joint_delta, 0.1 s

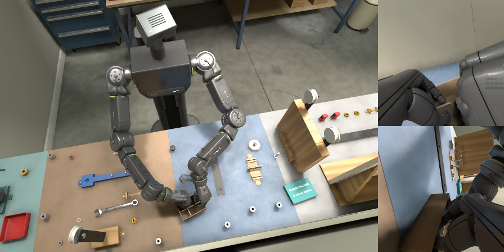R joints 56 11 -44 58 79 -58 -96, 664 5 36, 56 22 -80, -27 96 8, 5, tips 13 27 104, 13 52 105, 5 36 62, -8 34 55, -18 32 50. L joints 62 22 -69 81 26 -68 88, 664 60 36, 19 -31 -93, -92 -40 -6, 7, tips 13 -25 105, 13 -53 105, 5 -37 62, -8 -34 55, -18 -33 50. Torso joints 701. Base. Camera 827 41 1098, -48 4 -88, 17 98 -5

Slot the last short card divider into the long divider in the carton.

R513505501518496486525500t500500500i499500500m500500499r500500500l500500499 L517507512519518474489501t499500500i500500500m500500499r500500499l500500500
